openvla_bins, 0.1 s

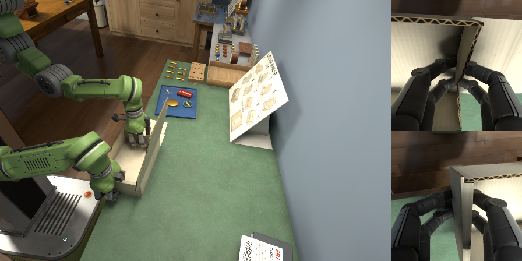R -271 192 696, -8 57 82, 19 -80 58, 3, tips 18 -12 142, 18 8 142, -18 8 142, -18 -11 142. L -216 48 846, 0 72 70, 13 -69 71, 0, tips 18 7 145, 18 -5 145, -18 -3 145, -18 9 144. Base. Camera 1495, 12 -70 -70

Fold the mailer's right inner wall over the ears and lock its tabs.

128 128 129 118 126 128 0 128 123 130 128 135 132 128 135 132 128 120 132 128 128 128 128 128 128 0 128 128 128 128 128 128 128 128 128 128 128 128 128 128 128
